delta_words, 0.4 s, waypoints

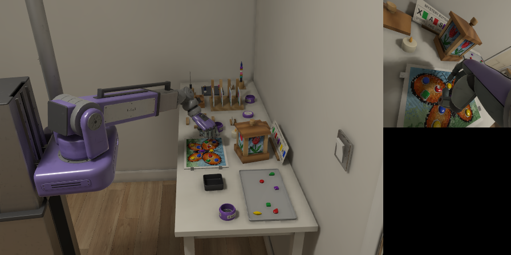R 44 843 1458, 0 100 0, 83 0 -56, 7, tips 18 29 104, 18 66 105, 6 36 87, -9 31 78, -19 32 71. Camera 887, -2 47 88, 100 4 0

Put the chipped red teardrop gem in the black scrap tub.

R right 1 down 42 away 1t500500500i500499500m500500500r500500499l500500500
